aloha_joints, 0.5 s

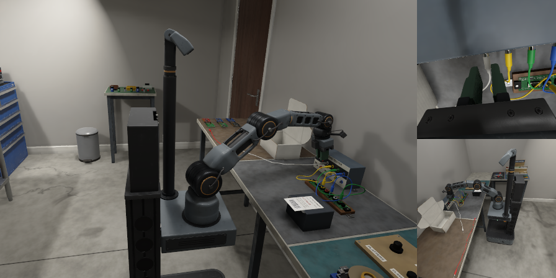R joints -14 45 51 -3 70 12, 675 141 107, 24 1 -97, 4 -100 0, 18. Torso joints 393. Base. Camera -145 -886 598, 22 91 -35, 98 -21 6
[-0.239, 0.787, 0.895, -0.049, 1.216, 0.210, 0.19, 0.393, 0.000, 0.000, 0.000]

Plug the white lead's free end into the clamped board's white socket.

[-0.344, 0.587, 1.103, 0.048, 1.262, -0.287, 0.26, 0.393, 0.000, 0.000, 0.000]
